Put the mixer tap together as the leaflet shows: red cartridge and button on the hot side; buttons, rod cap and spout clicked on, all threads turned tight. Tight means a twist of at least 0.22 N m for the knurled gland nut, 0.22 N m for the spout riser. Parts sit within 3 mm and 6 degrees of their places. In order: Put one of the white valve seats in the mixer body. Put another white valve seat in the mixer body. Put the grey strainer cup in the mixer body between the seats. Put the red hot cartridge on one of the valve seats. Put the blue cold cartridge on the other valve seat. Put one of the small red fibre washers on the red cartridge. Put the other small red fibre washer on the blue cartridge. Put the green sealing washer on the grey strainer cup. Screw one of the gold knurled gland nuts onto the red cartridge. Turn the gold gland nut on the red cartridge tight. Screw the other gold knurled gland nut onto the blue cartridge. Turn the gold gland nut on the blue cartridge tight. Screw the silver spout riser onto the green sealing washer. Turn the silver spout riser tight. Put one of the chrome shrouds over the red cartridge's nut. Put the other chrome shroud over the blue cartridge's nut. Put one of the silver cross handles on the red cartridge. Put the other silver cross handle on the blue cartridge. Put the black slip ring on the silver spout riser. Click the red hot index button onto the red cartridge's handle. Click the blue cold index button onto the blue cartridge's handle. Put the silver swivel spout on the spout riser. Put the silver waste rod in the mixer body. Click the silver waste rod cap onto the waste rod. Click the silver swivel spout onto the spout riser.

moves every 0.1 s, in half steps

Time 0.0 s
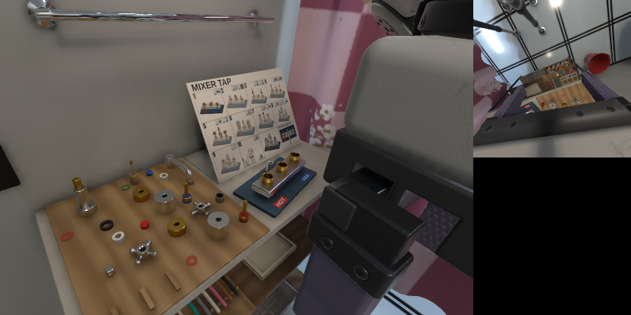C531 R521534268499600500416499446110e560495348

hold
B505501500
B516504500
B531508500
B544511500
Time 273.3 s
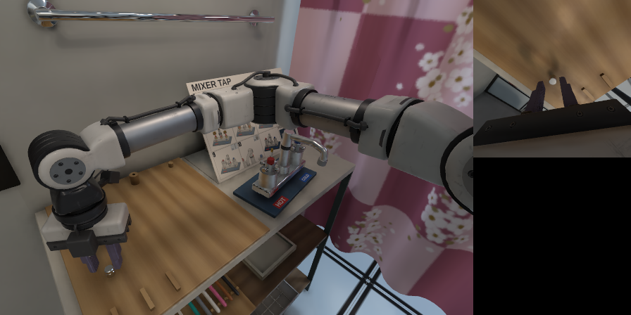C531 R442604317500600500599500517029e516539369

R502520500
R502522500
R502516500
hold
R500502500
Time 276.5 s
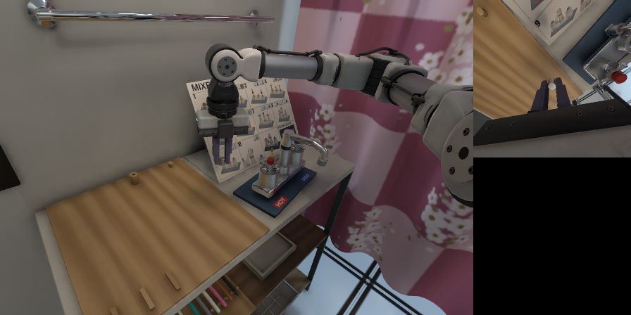C531 R494581377499600501597500523015e585529387

R584488564
R584486562500498500500
R586486561
R585490556500498500500
R580496551
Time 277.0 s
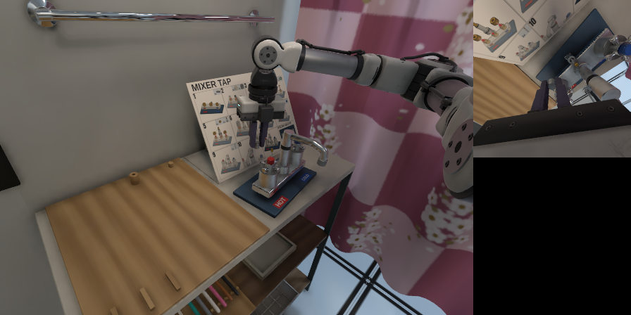C531 R517578393499600501597500526015e607530381

R564504540
R542512526e533486484
R522516514e518484491
R509510506
hold
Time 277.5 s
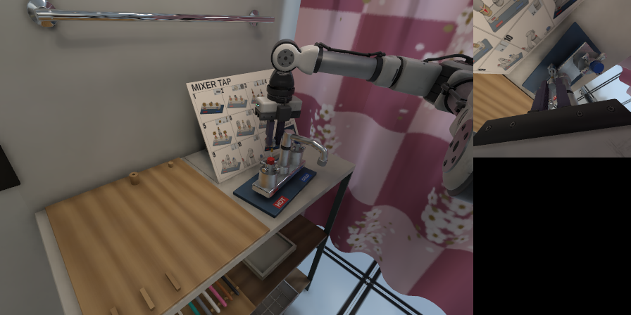C531 R527580399500600501597500526015e615529376

R500502500
hold
hold
hold
R500504500
R500510500
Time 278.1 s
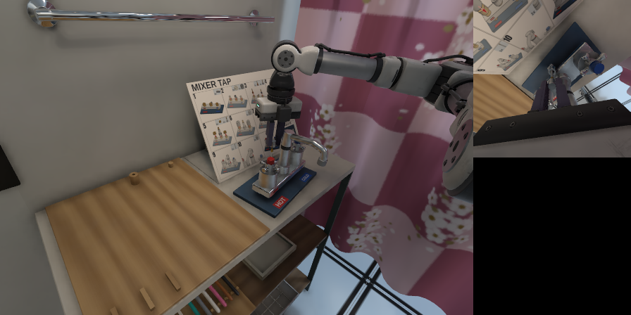C531 R528581399500600501597500526015e615529376

R500512500
R500512500
R500512500
R500514500
R500514500
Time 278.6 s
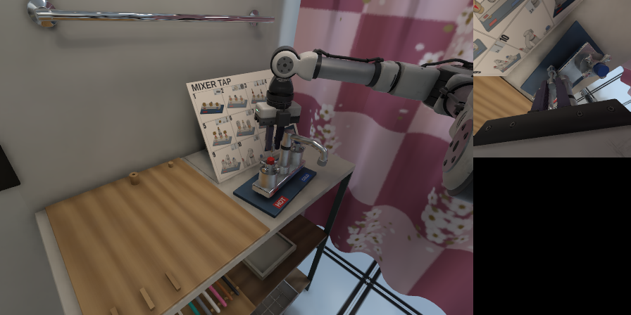C531 R528584400500600501597500526015e616531376

R500512500
R500512498
R500516500
R500516500
R500514500
